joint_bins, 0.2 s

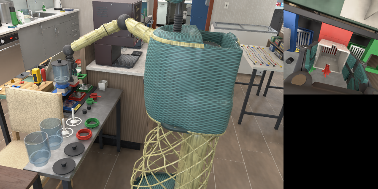R joints 106 51 47 80 -73 -63 26, 819 -496 181, -2 0 -100, -10 -99 1, 67. Torso joints 728. Base. Camera 126 1157 952, 6 -88 -46, -99 -10 4

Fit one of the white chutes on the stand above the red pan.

128 128 128 128 128 128 128 131 128 128 128 128
